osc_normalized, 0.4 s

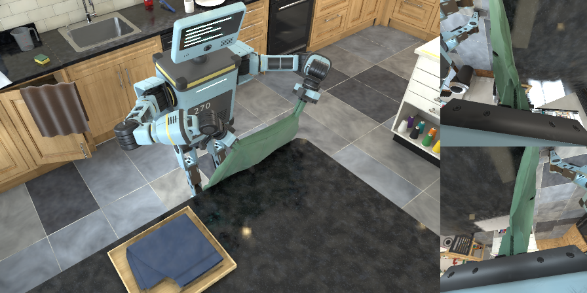R 455 -126 1226, 7 55 -83, -100 0 -9, 3. L 459 203 1227, 7 -56 -83, 100 -2 10, 3. Base. Camera 1295 -764 2229, -60 40 -69, 59 81 -4

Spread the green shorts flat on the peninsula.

[0.246, -0.003, -0.282, -0.004, 0.027, 0.006, 0.94, 0.249, -0.007, -0.276, 0.005, 0.037, 0.000, 0.99, 0.000, 0.000, 0.000]
